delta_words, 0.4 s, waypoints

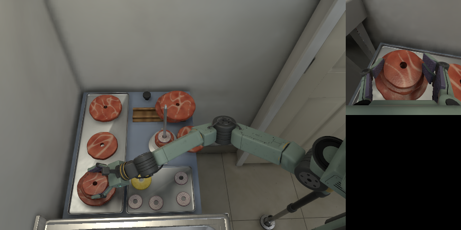R -254 1015 340, -81 57 -9, -18 -10 98, 90. Base. Camera 1089, 4 84 54, 100 -4 0

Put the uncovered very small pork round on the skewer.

R right 18 up 57 away 14 ccw 1 tipleft 1 close 7 B500500500
